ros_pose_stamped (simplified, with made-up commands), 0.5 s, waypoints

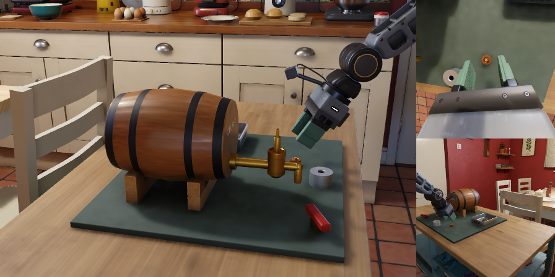R 495 88 79, 55 11 -83, 18 -98 -1, 46. Camera 531 1060 438, 16 -92 -36, -99 -17 -1
pose: {position: {x: 0.4951, y: 0.0880, z: 0.0789}, orientation: {x: -0.952, y: -0.087, z: -0.291, w: 0.032}}
gripper: {position: 0.0458}

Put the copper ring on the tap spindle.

pose: {position: {x: 0.5172, y: 0.0936, z: 0.0360}, orientation: {x: -0.953, y: -0.087, z: -0.290, w: 0.033}}
gripper: {position: 0.0338}
